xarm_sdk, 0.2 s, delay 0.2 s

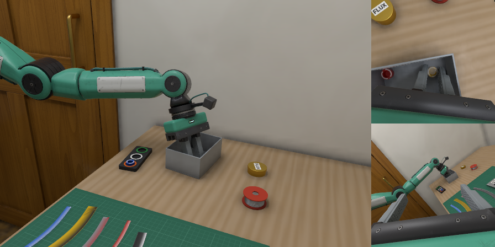R 588 -190 273, 38 92 -7, 85 -37 -38, 110. L 871 287 23, 35 -22 -91, -56 -83 -1, 21. Camera 1008 -366 410, -23 89 -39, 96 26 4
right.set_servo_cartesian([588.1, -190.4, 273.1, -100.5, -67.4, -12.4])
right.set_gripper_position(850)
left.set_servo_cartesian([871.1, 287.3, 23.2, -179.3, -24.5, -34.1])
left.set_gripper_position(162)

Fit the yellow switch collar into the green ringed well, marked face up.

right.set_servo_cartesian([588.1, -190.3, 273.1, -100.5, -67.5, -12.4])
left.set_servo_cartesian([870.3, 287.9, 30.3, -179.3, -24.5, -34.1])
left.set_gripper_position(106)
